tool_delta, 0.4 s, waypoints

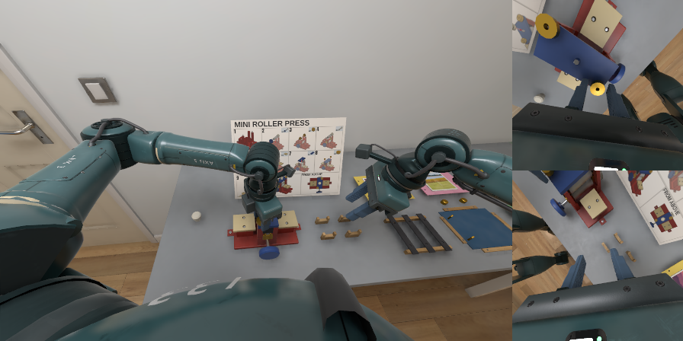R 238 385 270, -33 94 12, 32 -1 95, 46. L 14 446 270, 1 100 0, 42 0 -91, 35. Base. Camera 598, 0 70 72, 100 0 0

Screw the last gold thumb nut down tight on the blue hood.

R500500500 L500501500500500396500
